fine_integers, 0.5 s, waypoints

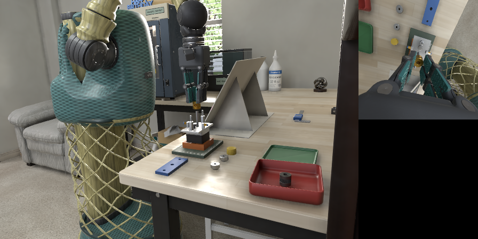R 559 -278 931, 0 0 -100, -100 4 0, 21. Camera 902 -1020 1054, -47 85 -23, 88 47 -6
55890,-27762,93051,-21690,22683,-27,2061

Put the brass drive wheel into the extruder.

55978,-27929,92154,-21689,22680,-27,1179
